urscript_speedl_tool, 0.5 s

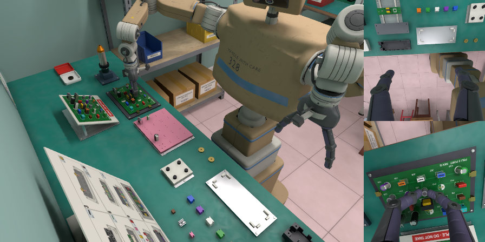R -226 752 1009, 0 100 0, 37 0 -93, 8, tips 0 -12 146, 0 12 146. L 309 496 444, 0 100 0, -59 0 81, 126, tips 0 75 146, 0 -74 147. Base. Camera 787, 0 68 73, 100 0 0

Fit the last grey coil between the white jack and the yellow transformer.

speedl(in_tool([0.001, 0.000, 0.002, 0.00, 0.00, 0.00]), a=5) # right
rq_move(230) # right
set_thumb([0.000, -0.024, 0.007]) # right
set_index([0.000, 0.032, 0.010]) # right
speedl(in_tool([0.000, 0.000, 0.000, 0.00, 0.00, 0.00]), a=5) # left
rq_move(0) # left
set_thumb([0.000, 0.000, 0.000]) # left
set_index([0.000, 0.000, 0.000]) # left
set_base([0.000, 0.000, 0.000])
